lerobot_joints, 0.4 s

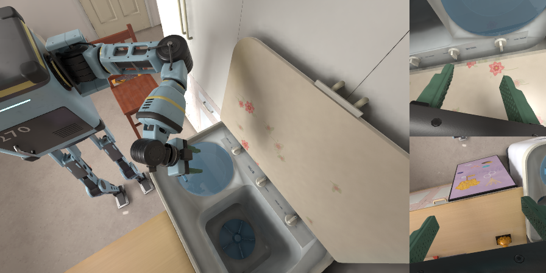R joints 152 8 -75 77 134 -115 87, 299 0 1406, 0 0 -100, 0 100 0, 110. L joints 122 57 -115 109 -116 100 -69, 477 439 1027, 13 61 -78, -89 42 18, 62. Torso joints 480. Camera 723 335 1638, -45 25 -86, 52 85 -2
{"right_j1.pos": 151.8, "right_j2.pos": 7.5, "right_j3.pos": -74.5, "right_j4.pos": 77.3, "right_j5.pos": 134.1, "right_j6.pos": -115.2, "right_j7.pos": 86.7, "right_grip.pos": 100, "left_j1.pos": 121.7, "left_j2.pos": 57.5, "left_j3.pos": -115.3, "left_j4.pos": 108.9, "left_j5.pos": -116.3, "left_j6.pos": 100.0, "left_j7.pos": -68.8, "left_grip.pos": 56, "t1.pos": 480.0}

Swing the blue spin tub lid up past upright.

{"right_j1.pos": 151.7, "right_j2.pos": 7.5, "right_j3.pos": -74.5, "right_j4.pos": 77.3, "right_j5.pos": 134.1, "right_j6.pos": -115.2, "right_j7.pos": 86.7, "right_grip.pos": 100, "left_j1.pos": 111.7, "left_j2.pos": 55.3, "left_j3.pos": -112.4, "left_j4.pos": 109.5, "left_j5.pos": -112.3, "left_j6.pos": 94.8, "left_j7.pos": -47.6, "left_grip.pos": 56, "t1.pos": 480.0}
